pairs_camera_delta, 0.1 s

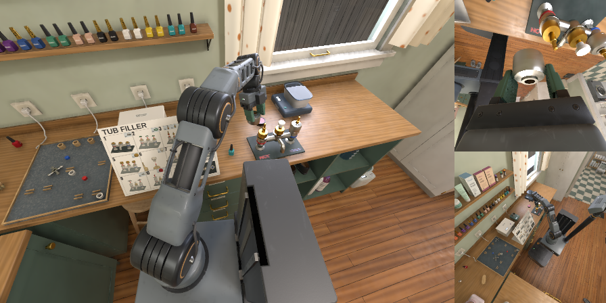R 115 -149 737, 22 79 58, 75 -51 41, 52. Base. Head -95 52. Camera 739, 0 -62 -79

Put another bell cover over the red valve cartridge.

position x=+20 y=+12 z=+7 rotation rx=+0.0 ry=+1.3 rz=+0.9 grip=-10 | base forward=+0 left=+0 turn_left=+0.0 | head pan=+0.1 tilt=+0.0
